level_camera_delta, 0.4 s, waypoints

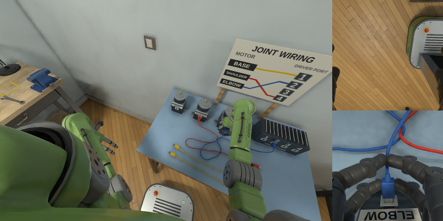R 366 717 360, 0 100 1, -91 0 42, 0, tips 19 -7 144, 18 5 143, -18 14 146, -18 -14 146. L -356 686 255, 0 100 0, 96 0 -26, 126, tips 18 74 147, 18 -74 147, -18 -74 147, -18 74 147. Base. Camera 772, 0 81 59, 100 0 0

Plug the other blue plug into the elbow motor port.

R505500512500500500500t500521487i500470480m500462477r500539476 L500500500500500500500 B500500500
